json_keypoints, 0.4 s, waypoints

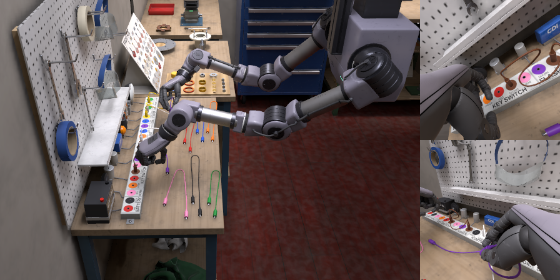R 664 -200 126, -2 64 -77, 95 25 18, 3, tips 15 38 124, 21 56 125, 5 56 125, -12 43 56, -28 40 51. L 714 131 87, 0 1 -100, -99 -11 0, 10, tips 15 -29 108, 22 -64 110, 5 -43 74, -11 -40 66, -27 -38 59. Base. Camera 540 1330 1000, -2 -83 -56, -100 2 0
{"right": {"points": [666.3, -276.6, 217.5, 652.8, -202.5, 123.4, 674.7, -196.7, 127.6], "thumb": [14.8, 37.9, 124.0], "index": [21.2, 55.7, 125.5], "middle": [5.0, 56.1, 125.1], "ring": [-11.8, 43.1, 55.7], "little": [-27.7, 40.1, 50.6]}, "left": {"points": [713.2, 129.9, 206.9, 698.6, 129.1, 86.9, 728.5, 132.5, 87.0], "thumb": [15.3, -28.8, 108.3], "index": [22.5, -64.4, 110.1], "middle": [5.0, -43.5, 74.3], "ring": [-11.3, -40.1, 66.0], "little": [-27.1, -37.8, 59.5]}, "base": [0.0, 0.0, 0.000]}

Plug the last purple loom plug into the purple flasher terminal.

{"right": {"points": [666.0, -276.7, 217.4, 654.0, -202.2, 123.6, 673.0, -197.2, 127.3], "thumb": [17.0, 57.2, 116.6], "index": [20.2, 45.4, 121.4], "middle": [5.0, 46.9, 120.3], "ring": [-11.6, 42.5, 55.9], "little": [-27.3, 39.3, 51.3]}, "left": {"points": [717.6, 112.5, 207.0, 702.6, 112.7, 87.0, 732.7, 114.3, 87.0], "thumb": [15.3, -28.2, 108.5], "index": [22.8, -64.4, 110.1], "middle": [5.0, -43.5, 73.6], "ring": [-11.4, -40.1, 65.5], "little": [-27.4, -38.0, 59.0]}, "base": [0.0, 0.2, 0.000]}
